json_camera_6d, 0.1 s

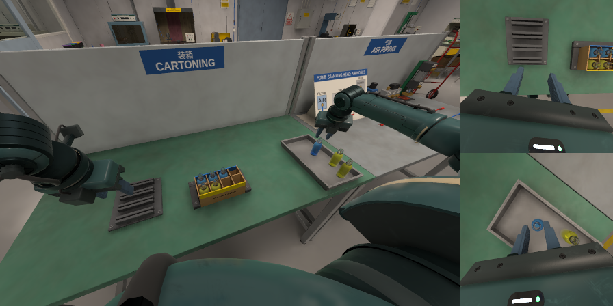R 403 -76 663, 14 46 87, 94 22 -27, 29. L -274 93 368, -5 48 87, 99 -10 11, 50. Base. Head -23 41. Camera 496, 0 -75 -66
{"right": {"position": [0.403, -0.076, 0.663], "rotation": [0.322, -0.858, 0.401, 0.936, 0.224, -0.272], "gripper": 0.029}, "left": {"position": [-0.274, 0.093, 0.368], "rotation": [-0.137, -0.870, 0.474, 0.989, -0.095, 0.112], "gripper": 0.050}, "base": [0.000, 0.000, 0.000], "head": [-0.399, 0.719]}

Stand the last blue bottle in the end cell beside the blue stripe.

{"right": {"position": [0.402, -0.071, 0.667], "rotation": [0.325, -0.855, 0.403, 0.936, 0.230, -0.267], "gripper": 0.029}, "left": {"position": [-0.274, 0.093, 0.368], "rotation": [-0.137, -0.870, 0.474, 0.989, -0.095, 0.112], "gripper": 0.050}, "base": [0.000, 0.000, 0.000], "head": [-0.398, 0.719]}
